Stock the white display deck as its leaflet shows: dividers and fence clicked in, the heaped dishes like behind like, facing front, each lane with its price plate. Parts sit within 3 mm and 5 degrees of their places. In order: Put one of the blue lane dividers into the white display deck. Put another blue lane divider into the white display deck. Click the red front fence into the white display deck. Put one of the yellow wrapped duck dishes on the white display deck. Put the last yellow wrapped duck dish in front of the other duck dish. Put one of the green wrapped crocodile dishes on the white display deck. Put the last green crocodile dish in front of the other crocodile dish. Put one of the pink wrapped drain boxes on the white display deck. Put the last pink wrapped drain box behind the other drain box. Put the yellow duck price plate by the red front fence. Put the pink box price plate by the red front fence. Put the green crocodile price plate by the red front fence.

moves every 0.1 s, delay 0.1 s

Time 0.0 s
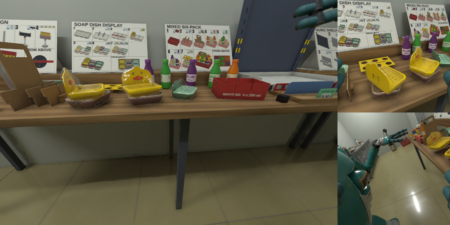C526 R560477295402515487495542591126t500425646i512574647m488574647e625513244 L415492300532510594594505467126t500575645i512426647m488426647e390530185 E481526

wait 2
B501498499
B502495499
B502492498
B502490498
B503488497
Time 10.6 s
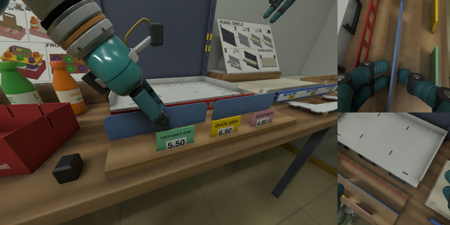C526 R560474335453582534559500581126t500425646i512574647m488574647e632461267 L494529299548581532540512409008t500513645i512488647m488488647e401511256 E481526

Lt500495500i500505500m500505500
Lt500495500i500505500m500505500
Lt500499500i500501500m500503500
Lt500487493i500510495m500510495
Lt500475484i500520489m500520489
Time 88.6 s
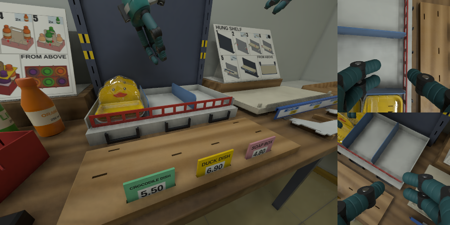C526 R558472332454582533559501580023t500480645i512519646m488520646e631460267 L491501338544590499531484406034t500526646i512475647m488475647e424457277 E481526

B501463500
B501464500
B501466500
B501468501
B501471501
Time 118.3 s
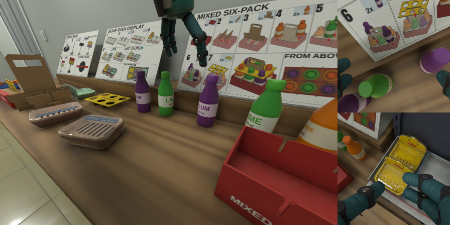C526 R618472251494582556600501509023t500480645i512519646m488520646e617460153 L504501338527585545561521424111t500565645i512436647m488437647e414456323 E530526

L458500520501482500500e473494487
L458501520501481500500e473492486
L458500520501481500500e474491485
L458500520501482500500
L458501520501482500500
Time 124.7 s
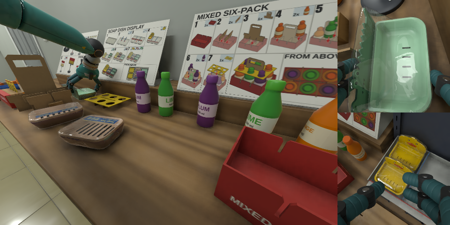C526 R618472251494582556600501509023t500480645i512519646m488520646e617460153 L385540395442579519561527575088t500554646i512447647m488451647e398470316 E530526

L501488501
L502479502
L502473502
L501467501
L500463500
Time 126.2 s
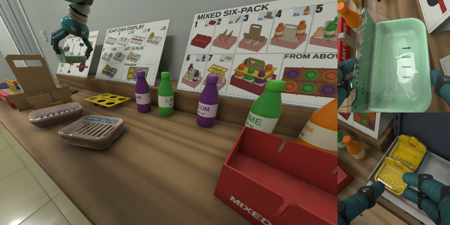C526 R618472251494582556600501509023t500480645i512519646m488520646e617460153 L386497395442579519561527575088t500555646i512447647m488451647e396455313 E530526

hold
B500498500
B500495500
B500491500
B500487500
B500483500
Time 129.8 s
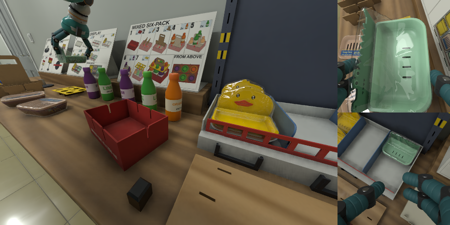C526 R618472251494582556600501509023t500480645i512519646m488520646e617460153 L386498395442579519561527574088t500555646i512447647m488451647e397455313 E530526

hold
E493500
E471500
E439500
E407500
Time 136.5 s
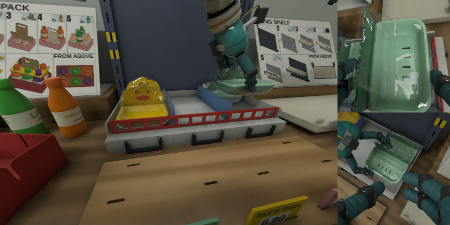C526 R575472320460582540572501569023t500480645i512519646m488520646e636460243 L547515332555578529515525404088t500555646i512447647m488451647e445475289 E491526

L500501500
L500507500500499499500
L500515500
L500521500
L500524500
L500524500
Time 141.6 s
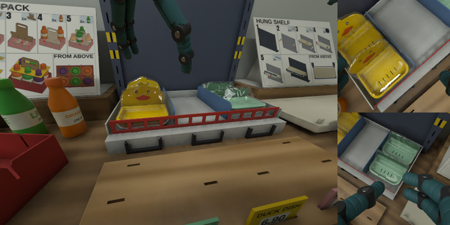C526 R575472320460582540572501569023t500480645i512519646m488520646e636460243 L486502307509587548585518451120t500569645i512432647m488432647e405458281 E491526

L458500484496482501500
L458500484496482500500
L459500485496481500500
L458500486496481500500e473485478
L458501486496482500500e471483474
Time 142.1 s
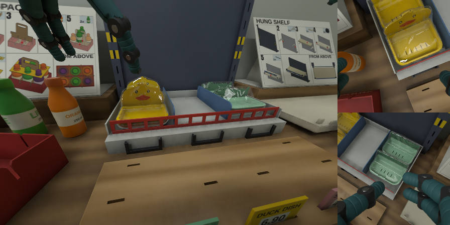C526 R575472320460582540572501569023t500480645i512519646m488520646e636460243 L463502298493590542597516482120t500569645i512432647m488432647e391455271 E491526

L458500485496482499500e472489472
L458501484496482499500
L458500485496482499500
L458499485496482498500
L458500485497482498500
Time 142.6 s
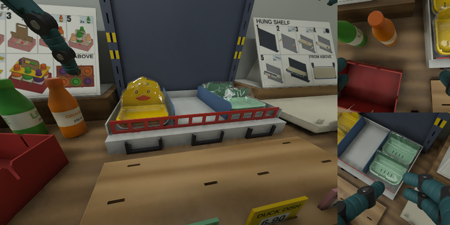C526 R575472320460582540572501569023t500480645i512519646m488520646e636460243 L439502290482593531598514514120t500569645i512432647m488432647e375452254 E491526

L458500485497482499500
L458500485497482498500
L458500486497482498500
L457500486497481498500
L457500485498482497500
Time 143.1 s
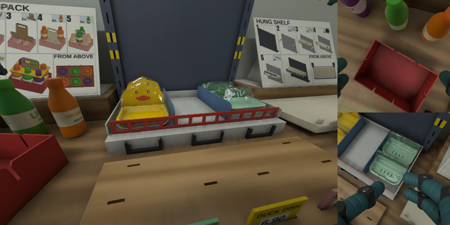C526 R575472320460582540572501569023t500480645i512519646m488520646e636460243 L416502281478596519588512546120t500569645i512432647m488432647e364448229 E491526

L457500485498482497500
L457500485498482497500
L457500485498482497500
L457500485499482497500
L458500485499482497500
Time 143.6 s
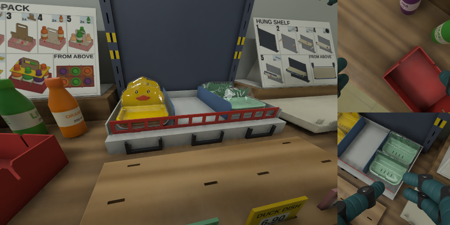C526 R575472320460582540572501569023t500480645i512519646m488520646e636460243 L393502273479597508568509573120t500569645i512432647m488432647e364441204 E491526

L457500485499482497500
L457500485499482497500
L457500484500482497500e507494477
L457500484500482497500
L457499485500482497500
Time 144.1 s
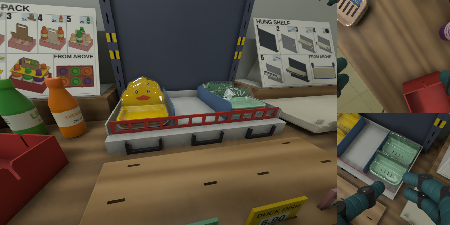C526 R575472320460582540572501569023t500480645i512519646m488520646e636460243 L369503264484599500540506592120t500569645i512432647m488432647e368436189 E491526

L457500485500482497500
L457500485501482497500
L457500484501482497500
L457500484501482497500
L458501485501482497500
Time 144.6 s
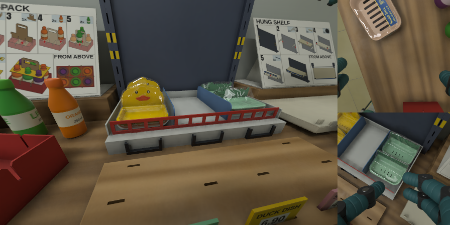C526 R575472320460582540572501569023t500480645i512519646m488520646e636460243 L346503256491600497507504600120t500569645i512432647m488432647e370434185 E491526

L460504486501482497500e498504502
L464508487501482498500e496506504
L470513489502482498500
L475519491502482498500
L482527493502483498500
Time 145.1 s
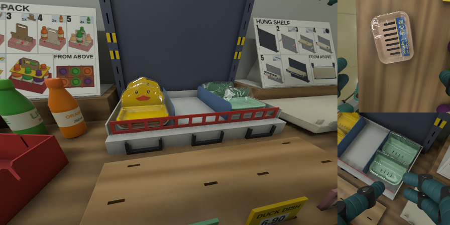C526 R575472320460582540572501569023t500480645i512519646m488520646e636460243 L327507248498600498473501596120t500569645i512432647m488432647e368436188 E491526

L488531496502486498500
L493529498501492499500
L497525499
L499515499
hold
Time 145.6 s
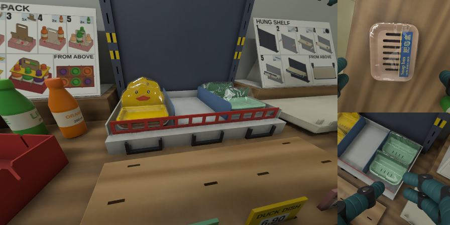C526 R575472320460582540572501569023t500480645i512519646m488520646e636460243 L322522247501600500457501590120t500569645i512432647m488432647e366439192 E491526

hold
hold
L501513501500499500500
L502526501
L502531500
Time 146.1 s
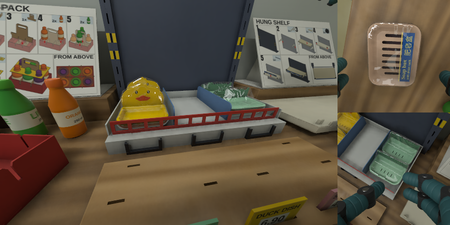C526 R575472320460582540572501569023t500480645i512519646m488520646e636460243 L322528247500600500456501590120t500569645i512432647m488432647e365440194 E491526

L501529500
L501526500
L500522500
L500514500
hold
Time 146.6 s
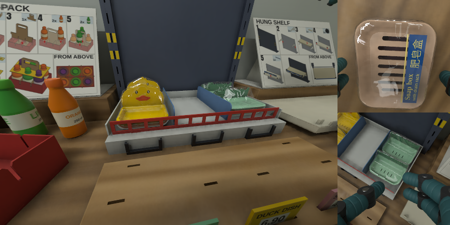C526 R575472320460582540572501569023t500480645i512519646m488520646e636460243 L323540247500600500456501590120t500569645i512432647m488432647e364443198 E491526

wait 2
Lt500494500i500505500m500505500
hold
Lm500505500
Lt500497500i500504500m500505500
Li500504500m500505500
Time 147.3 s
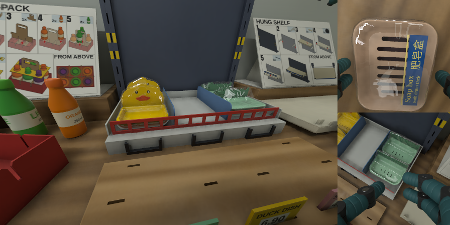C526 R575472320460582540572501569023t500480645i512519646m488520646e636460243 L323540247500600500456500590108t500563645i512437647m488438647e363443198 E491526

Lt500498500i500504500m500505500
Lt500498500i500504500m500505500
Lt500497500i500504500m500505500
Lt500497500i500504500m500505500
Lt500496500i500504500m500505500
Lt500501500i500505500m500499500
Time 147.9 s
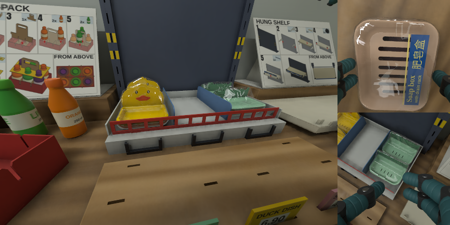C526 R575472320460582540572501569023t500480645i512519646m488520646e636460243 L323540247500600500456500590097t500559645i512444647m488445646e364443198 E491526

Lm500499500
Lt500493501m500505500
Lt500485502i500508501m500511501
Lt500479501i500512501m500515501
Li500513501
Lt500480500i500514500m500516500
hold
L500497499
L500492499
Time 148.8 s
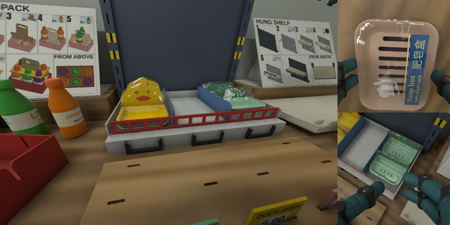C526 R575472320460582540572501569023t500480645i512519646m488520646e636460243 L323540247500600500456500590094t500558646i512446647m488446647e364443197 E491526

L500485500
L500480501
L500479500
L500481500
L499487500
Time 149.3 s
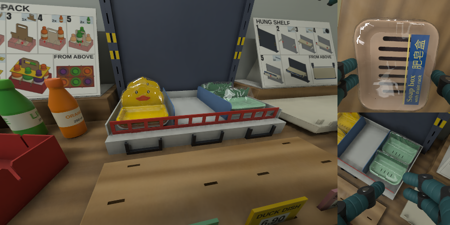C526 R575472320460582540572501569023t500480645i512519646m488520646e636460243 L323531247500600500456500590094t500558646i512446647m488446647e365440194 E491526

hold
L500499500
hold
hold
L500486499e502500493
L500471499
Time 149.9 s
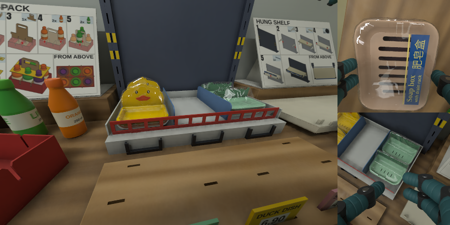C526 R575472320460582540572501569023t500480645i512519646m488520646e636460243 L323528247500600500457501590094t500558646i512446647m488446647e366439193 E491526

L500460500
L500454500
L501452500500501500500
L504454502500503500500
L517467507500508500500
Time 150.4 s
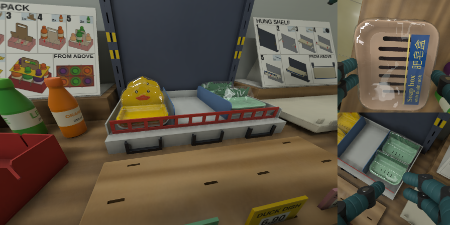C526 R575472320460582540572501569023t500480645i512519646m488520646e636460243 L323505247500600500457500591094t500558646i512446647m488446647e368435188 E491526

L531482513500514500500e502499492
L538492516500518500500
L539498517500518500500
L538501517500518499500
L538500517500519499500
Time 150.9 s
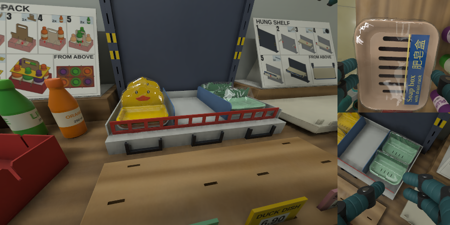C526 R575472320460582540572501569023t500480645i512519646m488520646e636460243 L340498254499600500484500599094t500558646i512446647m488446647e369435185 E491526

L539500517500519500500
L539500516500519500500
L538500516500518499500
L538500517500518499500
L538500517500519499500
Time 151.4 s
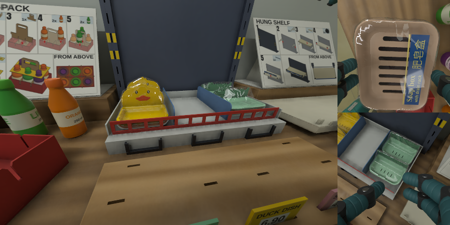C526 R575472320460582540572501569023t500480645i512519646m488520646e636460243 L361498263500600500519500598094t500558646i512446647m488446647e368436190 E491526

L538500516500519500500
L538500516500518500500
L538499517500518499500
L538499517500519499500
L538500517500519500500
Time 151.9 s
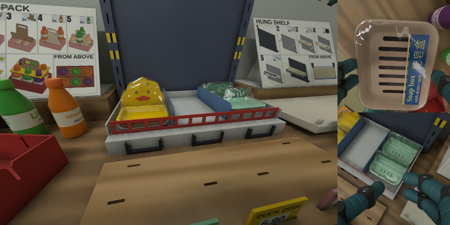C526 R575472320460582540572501569023t500480645i512519646m488520646e636460243 L382498272500600500552500585094t500558646i512446647m488446647e364440201 E491526

L539500516500518500500
L539500516500518499500
L538500516500518499500e499510535
L538500517500518500500e502507538
L538500517501519500500e505508540
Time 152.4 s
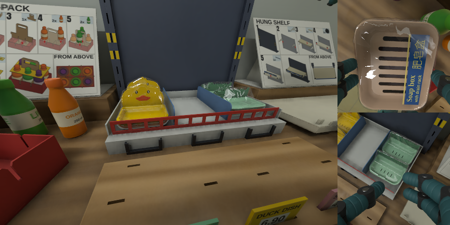C526 R575472320460583540572501569023t500480645i512519646m488520646e636460243 L403498281500600500578500562094t500558646i512446647m488446647e363445221 E491526

L538500516500519499500
L538500516500518499500
L539499517501518500500
L539500516500519500500
L538500517500519500500
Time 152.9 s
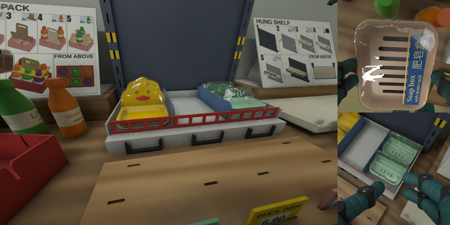C526 R575472320460582540572501569023t500480645i512519646m488520646e636460243 L424498290500600500595500531094t500558646i512446647m488446647e369451244 E491526

L538500517500518500500
L538500516500518499500e524503536
L538500516500518500500
L538499516501519500500
L539500516501519500500
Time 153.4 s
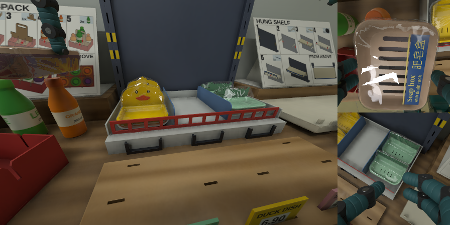C526 R575472320460582540572501569023t500480645i512519646m488520646e636460243 L445498299500600499600500496094t500558646i512446647m488446647e383453264 E491526

L538500517500518499500
L538500517500518499500
L538500516501518500500
L538500516501519500500
L539499516500519500500
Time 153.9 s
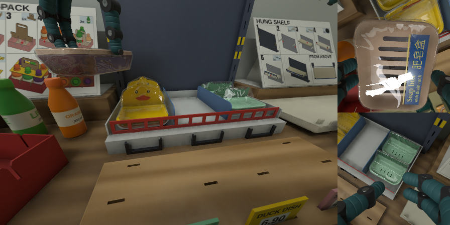C526 R575472320460582540572501569023t500480645i512519646m488520646e636460243 L466498308500600499592499462094t500558646i512446647m488446647e402455278 E491526

L538500516500518500500
L538500516501518500500
L538500517501518499500
L539499516500519499500
L538500516500519500500
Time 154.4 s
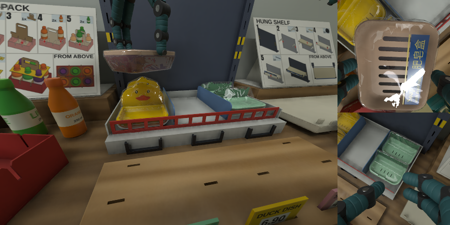C526 R575472320460582540572501569023t500480645i512519646m488520646e636460243 L487498317501600499574499432094t500558646i512446647m488446647e423455287 E491526

L538500516501518500500
L537502516501518500500
L535503515501519500500
L530508513501518500500
L524512510501517499500
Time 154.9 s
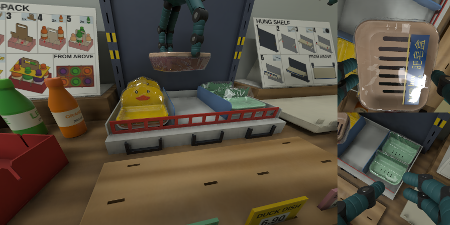C526 R575472320460582540572501569023t500480645i512519646m488520646e636460243 L507499326500600499546499411094t500558646i512446647m488446647e446454288 E491526

L517514508500515499500
L513514506500513500500
L510519504501511500500
L508525503501510500500
L505526503500507500500
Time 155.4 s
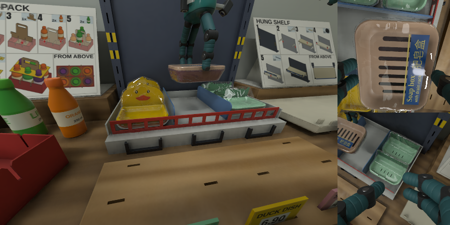C526 R575472320460582540572501569023t500480645i512519646m488520646e636460243 L515508329500600499522499402094t500558646i512446647m488446647e454459288 E491526

L502523502500503500500
L501514500
hold
hold
hold
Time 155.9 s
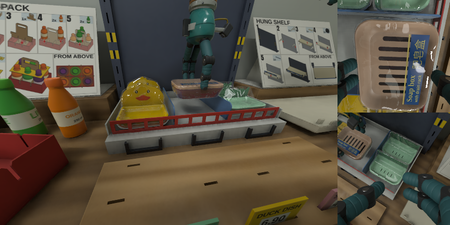C526 R575472320460582540572501569023t500480645i512519646m488520646e636460243 L516516330500600499517499401094t500558646i512446647m488446647e455462288 E491526

L500510501500501500500
L501521501
L501528500500501501500
L500528500
L500523500t500481500i500515501
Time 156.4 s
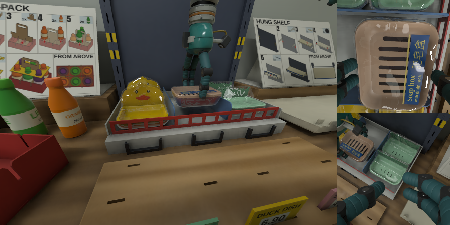C526 R575472320460582540572501569023t500480645i512519646m488520646e636460243 L516525330499600499516499401094t500558646i512446647m488446647e455468288 E491526

L500516500
L500508500
hold
hold
L500500500t500486501i500511501m500511501
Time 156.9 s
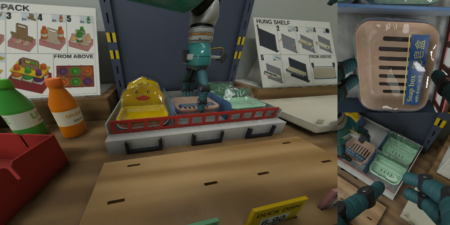C526 R575472320460582540572501569023t500480645i512519646m488520646e636460243 L516531330499600499516499401097t500560645i512445647m488445647e455470288 E491526

Lt500495500i500504500m500504500
Lt500501500i500499500m500499500
Lt500502500i500498500m500498500
L500500500t500503500i500497500m500497500
Lt500504500i500496500m500496500
Li500495500m500495500
Lt500501500
hold
Lt500499500
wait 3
L500499500498500499500
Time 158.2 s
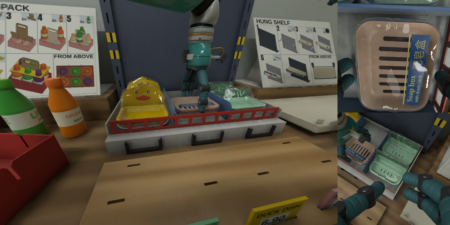C526 R575472320460582540572501569023t500480645i512519646m488520646e636460243 L516531330499600499516499401106t500563645i512439647m488439647e455470288 E491526

L500498499496500499500
L500498499496500499500
L500498500496500499500
L500498499496500500500
L501498498496500500500
